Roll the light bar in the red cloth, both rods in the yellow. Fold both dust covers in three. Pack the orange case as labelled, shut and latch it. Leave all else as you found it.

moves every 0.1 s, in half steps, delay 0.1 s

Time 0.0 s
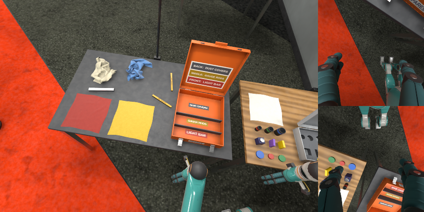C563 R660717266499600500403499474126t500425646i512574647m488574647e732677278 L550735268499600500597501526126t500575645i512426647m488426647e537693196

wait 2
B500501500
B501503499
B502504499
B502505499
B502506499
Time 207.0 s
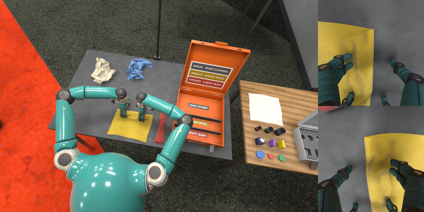C563 R485776376500600500481500402087t500448646i512552647m488552646e549719338 L453775382500600500518500598088t500553646i512448646m488449647e383698364

R499484482 L496486481
R499482482 L494482483
R499480482 L494480483
R498480480 L493480481
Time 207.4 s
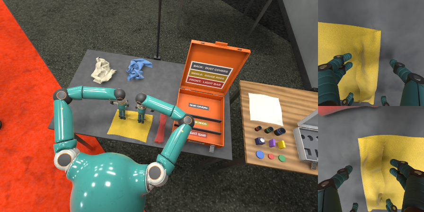C563 R484772372500600500482500402087t500448646i512552647m488552646e551717337 L452772378500600500518500598088t500553646i512448646m488448647e381696363

R497482476500500500500 L493482476
R496486467 L490486468
R496490458 L490492460
R494496448e511488491 L488498449e487482489
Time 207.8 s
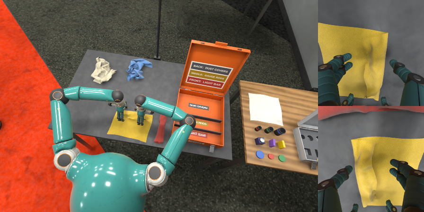C563 R483769365500600500482500402087t500448646i512552647m488552646e553715336 L450769371500600500518500598088t500553646i512448646m488448647e377693361

R491500442500500500500 L486500443
R491504438 L486502438
R491504438 L485504437
R491504438 L486502438
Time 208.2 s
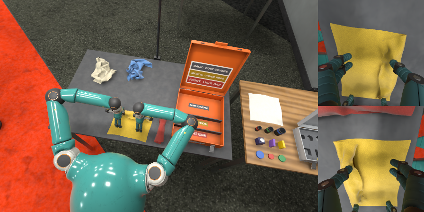C563 R481769352500600501482501402087t500448646i512552647m488552646e555714334 L447769358500600500518500598088t500553646i512448646m488448647e374690359

R491502438 L484502439
R493502450 L487502452
hold
L500500496
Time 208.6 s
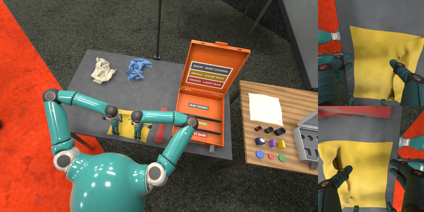C563 R480769342500600500482500402087t500448646i512552647m488552646e555713334 L444769348500600500518499598088t500553646i512448646m488448647e373689358

hold
R500500500
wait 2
R499500498
hold
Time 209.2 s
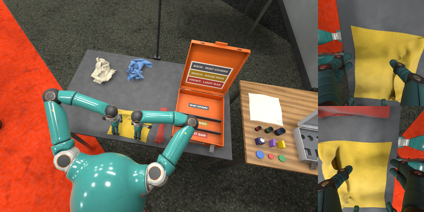C563 R480769342500600500482500402087t500448646i512552647m488552646e555713334 L444769348500600500518500598088t500553646i512448646m488448647e373689358

hold
hold
R499502498t500508500i500492500m500491500 L501504497t500492500i500509501m500508500
R498506497t500511500i500489500m500488500 L500506496t500488500i500513501m500511500
R499508494i500489500m500488500 L499508494i500512500m500511500
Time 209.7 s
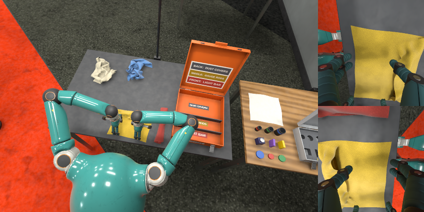C563 R480769342500600500482500402085t500449646i512551647m488551647e555713334 L444769348500600500518500598086t500552646i512449647m488449647e373689358

R499508494t500506500i500488500m500488500 L499506494t500493500i500511500m500512500
R500506496502500499500t500504500i500488500m500488500 L499506494500502500500i500512500m500512500
R500506496t500504500i500488500m500488500 L499506494t500496500i500512500m500512500
R500506496t500510500i500488500m500488500e502492499 L499508494t500491500i500513500m500512500
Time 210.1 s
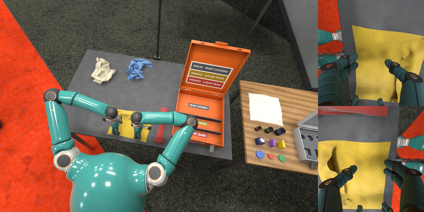C563 R480771340500600500482500402060t500459646i512536647m488535647e555714334 L444771347500600500519500598060t500541646i512464647m488464647e373689358

R500506496t500512500i500488500m500489500e500496500 L499508494t500488500i500512500m500512500e502496499
R500506496t500512500i500494500m500495500 L499506494t500488500i500506500m500506500
R499508494t500512500i500495500m500495500 L500506496t500491499i500501499
R499508494t500507498i500494499m500494499 L499508494t500492498i500507498m500507498
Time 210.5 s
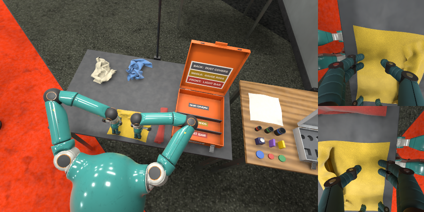C563 R480772339500600501482501402036t500470646i512523647m488523647e554714334 L444772346500600500519500598036t500530646i512477647m488477647e374689358

R500506496t500504500i500498500m500498500 L499506494t500496500i500502500m500503500
Rt500502500 L498504497t500494499i500504499m500505499
R500502500500502500500i500501500 Lt500486496i500509497m500510497
R500500500 Lt500499500i500499500m500499500
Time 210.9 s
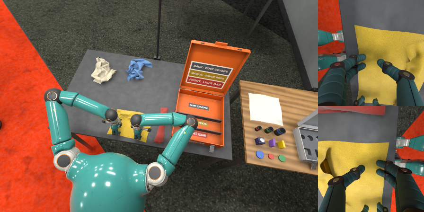C563 R479774338500600501482501402025t500478646i512520647m488520646e554715335 L443774344500600500519500598023t500521645i512481646m488481646e374690359

hold
hold
hold
hold
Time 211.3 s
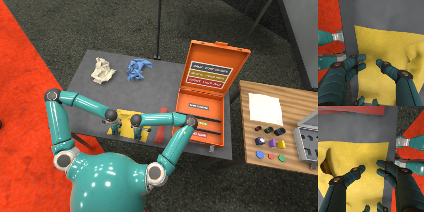C563 R479774338500600501481501402025t500479646i512521647m488520646e554715335 L443774345500600500519500598023t500520645i512481646m488481646e374690359

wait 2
R500504496 L501504497
R498510492 L500508496
R498512489 L500510496
R499510491 L500508496
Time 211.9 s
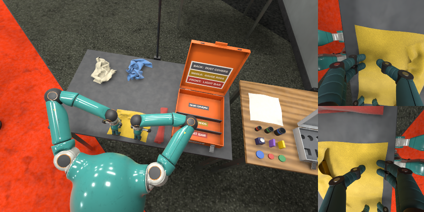C563 R479774338500600501481501402025t500479646i512521647m488520646e554715335 L443775344500600500519500598024t500521645i512480646m488480646e374690359

R499510491497500499500 L501508495
R499510491 L501508495
R499506494
L499502498
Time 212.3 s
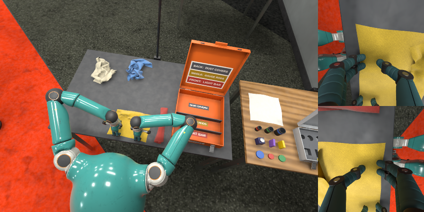C563 R479777335500600499481500402025t500479646i512521647m488520646e554717335 L443776343500600500519500598024t500521645i512480646m488480646e375691360

hold
hold
R500502500
L500502500
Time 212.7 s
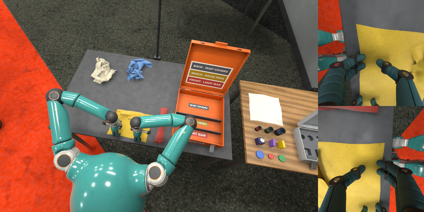C563 R479777335500600499481499402025t500479646i512521647m488520646e554717335 L443777343500600500519500598024t500521645i512480646m488480646e375691360

R500504500 L500504500
R500506500 L500504500
L500504500
R500506500
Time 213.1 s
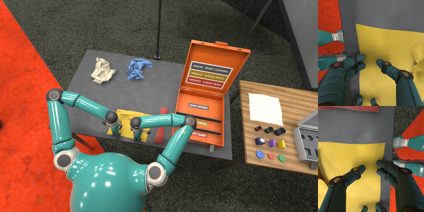C563 R479777335500600500481500402025t500479646i512520647m488520646e554717335 L443777343500600500519500598024t500521645i512480646m488480646e375691360

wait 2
R501504502t500505500i500495500m500496500 L501502502t500496500i500504500m500504500
R500504504 L500504504
R500504504t500505500i500495500m500496500 L501504506t500496500
R500504504t500505500i500495500m500496500 L501504506t500496500i500504500m500504500
R501504506t500505500i500495500m500496500 L501504506t500496501i500503501m500504501
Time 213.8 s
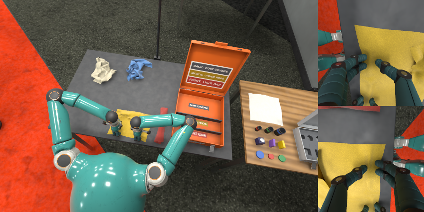C563 R479777336500600500481500402016t500483645i512516646m488517646e554717335 L444777344500600500519500598017t500518645i512483646m488484646e375691360

R501506506t500505500i500495500m500496500 L501502506t500496501i500503501
R501506506t500505500i500495500m500496500 L501504506t500496500i500504500m500504500
R500504504t500504500i500495500m500496500 L501504506t500495500i500505500m500505500
R500504504t500504500i500495500m500496500 Lt500495500i500505500m500505500
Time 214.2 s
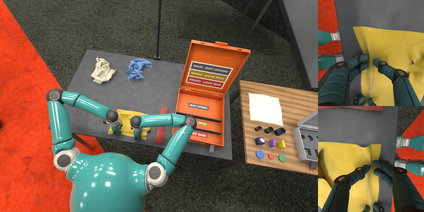C563 R479777337500600500481500402006t500489645i512511646m488513646e554717335 L444777345500600500519500598009t500513646i512487646m488488647e375692360

Rt500504500i500495500m500496500 L501504502t500495500i500504500m500505500
Rt500504500i500495500m500496500 Lt500495500i500504500m500505500
R500506500t500504500i500495500m500496500 Lt500495500i500505500m500505500
R500506500t500499500i500494500m500496501 Lt500500499m500505500
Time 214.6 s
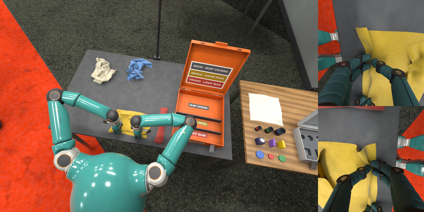C563 R479777338500600500481500402000t500492646i512507647m488508646e554717335 L444777345500600500519500598000t500508646i512492647m488493647e375692360

Ri500498499m500495500 Lt500500499i500506499m500506499
R500506500t500500499m500494500 Li500506499m500506499
Ri500498499m500496499 L501504502i500506499
Rt500511495i500490496m500493496 L501504502t500489495i500507496m500508496
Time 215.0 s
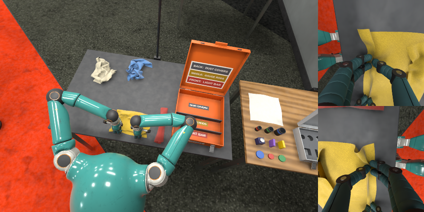C563 R479777338500600500481500402000t500491646i512505647m488504647e554717335 L444777345500600500519500598000t500511646i512495647m488496647e375692360

Rt500520490i500483493m500487493 Lt500479489i500514492m500515492
R500504500t500526484i500479488m500482489 Lt500471484i500520489m500521488
Rt500525485i500480489m500483490 Lt500473484
Li500516491m500520489
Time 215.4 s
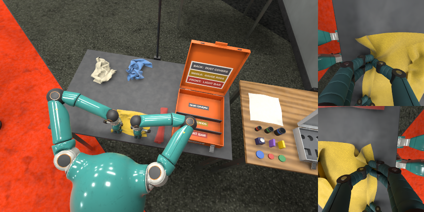C563 R479777338500600500481500402000t500496644i512501646m488501645e554717335 L444777345500600500519500598000t500509645i512499645m488497647e376692360

Rt500517490i500489494
hold
R501498502 L500500500
R500492504t500517489i500488493 L500494500
R500486504 L500488500
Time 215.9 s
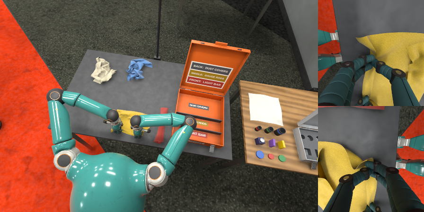C563 R479777338500600499481500402000t500501642i512495643m488499644e554717335 L444777345500600500519500598000t500508645i512501644m488497647e376692360

R500484504m500486492 L501486502
R500484504501498502500 L502484503
R500482507 L502482503
R500478507500500500500 L501478506
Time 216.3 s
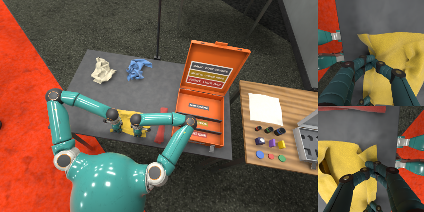C563 R479774339500600500482500402000t500501642i512495643m488498643e554716335 L445774346500600500519500598000t500508645i512501644m488497647e375691359

R500474512497500499500 L502474511498500501500
R501472513496500500500 L503472512496500500500
R504470514496500500500 L504470514494500501500
R503468517496500500500t500507496i500498498m500494498 L503468517
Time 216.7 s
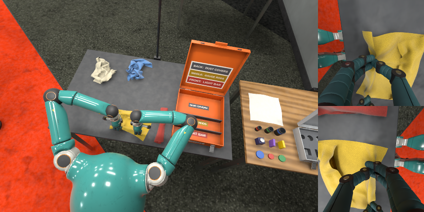C563 R479768341500600498482498402000t500501642i512495643m488498643e554713335 L445768348500600498519502598000t500508645i512501644m488497647e374689358

R503468517496500500500t500502498i500501500m500498499 L502468520496500500500
R502470520494500501500t500498501i500505502m500501501 L502470520496500500500
R503472521494500501500t500494502i500507503m500504502 L503472521494500501500
R505474523494500501500 L505474523494500501500
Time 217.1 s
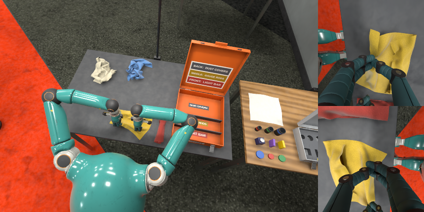C563 R480761346499600493482493402000t500500642i512497644m488500645e554711334 L446761352499600494519506598000t500508645i512501644m488497647e373688357

R504474526494500501500t500494502i500507503m500504502 L504474526494500501500
R504474526496500500500t500495501m500503501 L504476526494500501500e506494499
R504476526496500500500t500494501m500504501 L504476526494500501500
R505476527494500501500i500508503e494488501 L505476527
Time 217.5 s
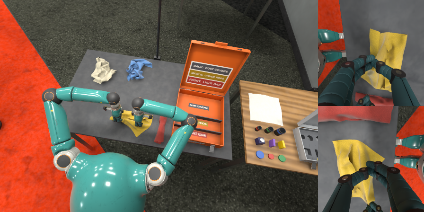C563 R481755351498599489482489402000t500499641i512497644m488501645e552709335 L447755358498599489518511598000t500508645i512501644m488497647e374687357

R505478527494500501500t500494502 L505478527496500500500
R506482529496500500500t500494502m500505502 L504482530494500501500
R504486530496500500500i500509504 L505488532
R505488532496500500500t500493502 L506490534496500500500
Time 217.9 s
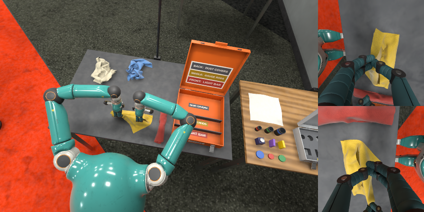C563 R482751358498599485482485403000t500498641i512497643m488501645e550708336 L448751364497599486518515597000t500508645i512501644m488497647e376688358

R506490534496500500500i500510504 L506490534496500500500
R506492534497500502500t500493502m500506503e490492503 L505492535496502500500
R505494535497500502500t500492502e486482504 L506492534496502500500t500475485i500514492
R506492534496500500500e485478502 L505492535497500502500
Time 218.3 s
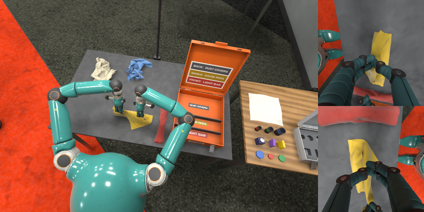C563 R483750364497598482482482403000t500498640i512497643m488501645e549707337 L449750371497598482519518597000t500508645i512501644m488497647e378689359

R505492535496500500500 L506492534497500502500
R506496525m500502500 L504496526
R503496512m500500499
R501498502500500500500m500498499
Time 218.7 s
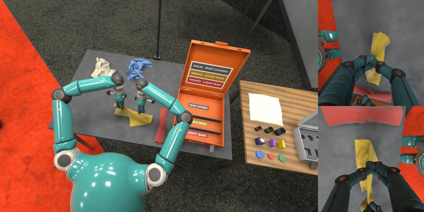C563 R484748370497598480482479404000t500496640i512496643m488506647e545705338 L450748377496598480519520596000t500508645i512501644m488497647e382691361

hold
Ri500511505m500498500
Rm500498499
Rm500498499
Rm500498499
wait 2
Rm500498500
hold
Rm500498499
Rm500498499
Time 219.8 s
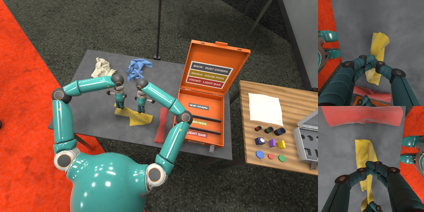C563 R484748370497598480482479404000t500496640i512496643m488504646e545705338 L450748377496598480519520596000t500507645i512501644m488497647e382691361

Rm500498499
Rm500498499
hold
Rm500497499
hold
R500502496t500492503i500513505m500499500 L499502494
R502502485504500500500t500486503i500520505m500507500 L497506479502498499500
R506502475506500499500t500477504i500528506m500516501 L495512468505498497500e479488492
R508502472508500498500t500475504i500526505m500518500 L494512464506500499500
R506504471506500499500t500486501i500518501m500514500 L493514465506500499500
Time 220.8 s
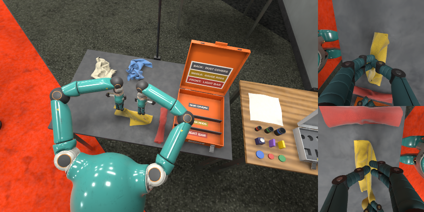C563 R485748367497598483482483403016t500481643i512515648m488512647e549704336 L449750372497598483518517597000t500507645i512501644m488497647e379689359

R507506473506500499500t500495501i500509500 L493516465506500499500
R505504474506500499500t500500501i500504500 L494514466506500499500
R505504474507500500500t500502501 L494514466506500499500
R504506472506500499500i500499499 L494516466504500500500
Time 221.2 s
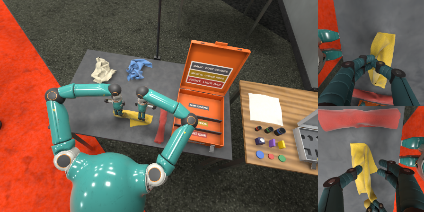C563 R486749361498599488482488402035t500472645i512526648m488522646e553704333 L448753365498599488518512597000t500507645i512501644m488497647e375688358

R502506473506500499500t500502500i500498499 L493518469504500500500
R501508474504500500500 L495522473504500500500
R501510474504500500500 L495522473503500498500
R498512473t500501500i500499500 L494522475503500498500
